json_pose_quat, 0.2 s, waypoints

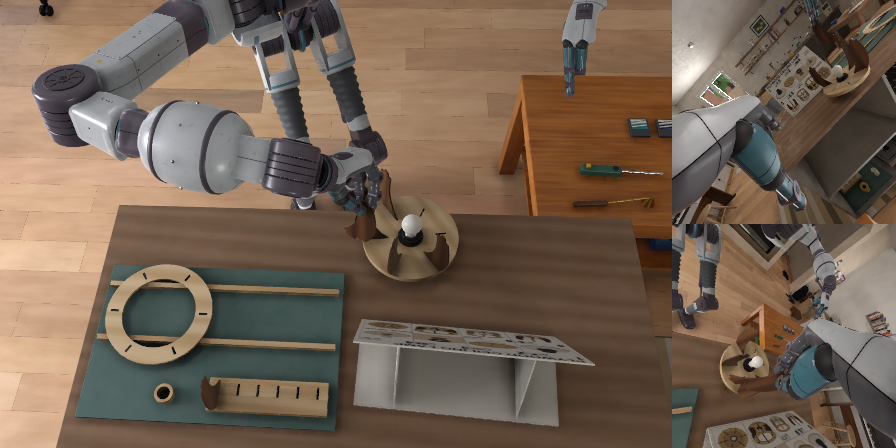R 665 -169 332, 28 19 -94, -53 85 1, 0, tips 21 47 152, 34 66 154, 8 66 155. L 501 435 235, 37 -6 -93, -70 63 -32, 83, tips 21 14 152, 22 -125 154, 8 -54 93. Base. Camera 1276 -447 1394, -48 17 -86, 40 91 -4
{"right": {"position": [0.665, -0.169, 0.332], "rotation": [0.162, -0.268, 0.948, 0.054], "gripper": 0.000, "thumb": [0.021, 0.047, 0.152], "index": [0.034, 0.066, 0.154], "middle": [0.008, 0.066, 0.155]}, "left": {"position": [0.501, 0.435, 0.235], "rotation": [0.155, -0.414, 0.891, -0.108], "gripper": 0.083, "thumb": [0.021, 0.014, 0.152], "index": [0.022, -0.125, 0.154], "middle": [0.008, -0.054, 0.093]}, "base": [0.000, 0.000, 0.000]}

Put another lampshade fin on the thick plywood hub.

{"right": {"position": [0.656, -0.116, 0.342], "rotation": [0.159, -0.325, 0.930, 0.068], "thumb": [0.023, 0.060, 0.148], "index": [0.032, 0.059, 0.152], "middle": [0.008, 0.060, 0.151]}, "left": {"rotation": [0.155, -0.414, 0.891, -0.109], "thumb": [0.022, 0.013, 0.152], "index": [0.022, -0.129, 0.153]}}
